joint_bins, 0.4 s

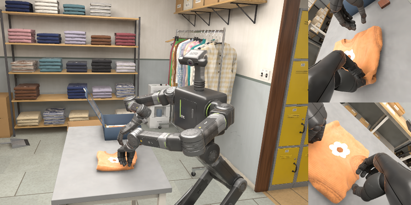R joints 63 54 -74 140 35 -99 90, 376 -192 69, 0 0 -100, 97 -23 0, 25, tips 16 29 123, 21 69 125, 4 69 125, -13 70 122, -28 72 109. L joints 85 26 -97 95 95 -45 -22, 439 -31 35, 0 0 -100, -7 100 0, 0, tips 13 -37 125, 19 -52 126, 4 -52 126, -12 -47 122, -27 -49 109. Torso joints 273. Base. Camera 982 1107 713, -50 -83 -26, -86 51 4

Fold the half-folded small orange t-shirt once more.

120 122 114 121 110 132 139 77 128 129 128 128 126 128 128 128 128 128 128 128 128 128 128 128 128 128 128 128 128 128 0 128 128 128 128 128 128 128 128 128 128 128 128 128 128 128 128 128 128 128
